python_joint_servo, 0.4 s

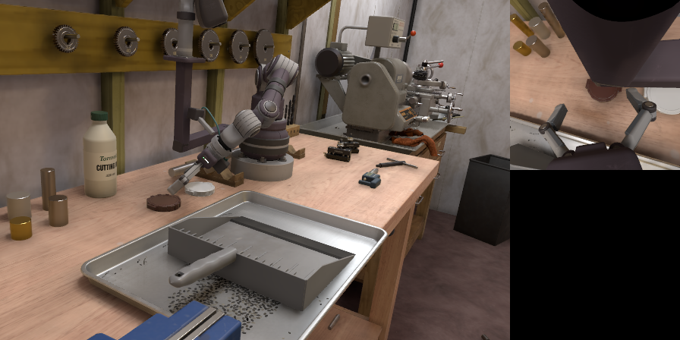R joints 50 74 -26 61 29 50 75, 14 -362 59, -64 -26 -72, -39 92 2, 92. Camera 554 -998 353, -48 83 -29, 85 52 8
arm.servo_j([0.876, 1.288, -0.457, 1.070, 0.502, 0.878, 1.317])
arm.gripper.move(0.092)

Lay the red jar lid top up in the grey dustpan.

arm.servo_j([0.908, 1.360, -0.481, 0.965, 0.547, 1.006, 1.377])
